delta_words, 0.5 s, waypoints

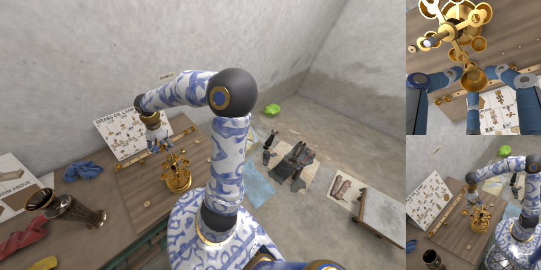R -197 536 397, 0 100 1, -96 -1 29, 33, tips 0 -25 146, 22 13 146, -20 12 146. Base. Camera 826, 0 75 66, 100 0 0

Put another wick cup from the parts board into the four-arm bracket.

R right 24 up 1 near 10 tipnear 1 cw 3 close 15t500508497i490494496m510495496 B500500500
